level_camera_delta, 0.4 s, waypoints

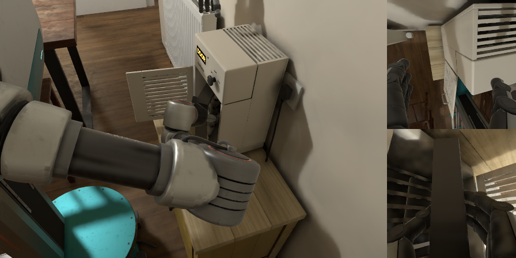R 31 626 685, 30 65 70, -93 2 37, 39, tips 0 -32 144, 23 25 147, 0 25 146, -23 24 147. L 62 351 911, 10 96 -25, 17 -26 -95, 126, tips 0 76 145, 23 -74 147, 0 -74 147, -23 -74 147. Base. Camera 782, 0 71 70, 100 0 0

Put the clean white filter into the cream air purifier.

R499502502500505500504t500497500i500502500m500502500r500502500 L500500500
